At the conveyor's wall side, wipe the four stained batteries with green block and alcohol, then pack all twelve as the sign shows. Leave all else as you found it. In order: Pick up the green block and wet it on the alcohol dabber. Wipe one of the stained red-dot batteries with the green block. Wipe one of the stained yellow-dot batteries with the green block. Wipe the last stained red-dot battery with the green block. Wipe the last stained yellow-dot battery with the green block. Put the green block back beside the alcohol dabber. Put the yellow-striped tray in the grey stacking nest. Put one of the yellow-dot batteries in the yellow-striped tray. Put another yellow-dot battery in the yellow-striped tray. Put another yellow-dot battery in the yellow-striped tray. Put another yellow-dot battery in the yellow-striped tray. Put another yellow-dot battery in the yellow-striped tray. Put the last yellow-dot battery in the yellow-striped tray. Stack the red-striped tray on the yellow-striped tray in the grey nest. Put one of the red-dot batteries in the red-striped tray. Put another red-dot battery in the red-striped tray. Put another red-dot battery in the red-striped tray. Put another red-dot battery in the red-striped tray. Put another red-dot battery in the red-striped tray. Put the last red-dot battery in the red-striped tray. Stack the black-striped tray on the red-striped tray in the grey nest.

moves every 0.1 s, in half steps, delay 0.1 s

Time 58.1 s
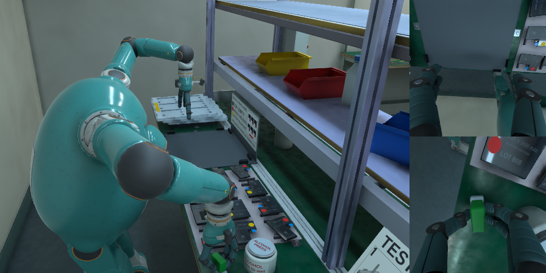C524 R513676427502600501582498557015t500484644i512516645m488516645e478575373 L483629597500600500524500403126t500575645i512426646m488426646e421572639

hold
Rt500509497i500493498m500493498
Rt500501500i500499500m500500501
Rt500499500i500502500m500501500
Rt500498500i500503500m500503500
Rt500497500i500503500m500503500 L502500500
Rt500492500i500508500m500509500
Rt500485501i500514501m500515501
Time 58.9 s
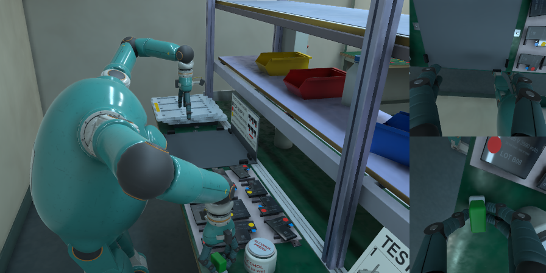C524 R513677427502600501582498557023t500479644i512520645m488520646e478576373 L483629597500600500524500403126t500575645i512426646m488426646e421572639

Rt500485501i500513501m500514501
Rt500492501i500508501m500508501
Rt500498500m500502500
Rt500501500
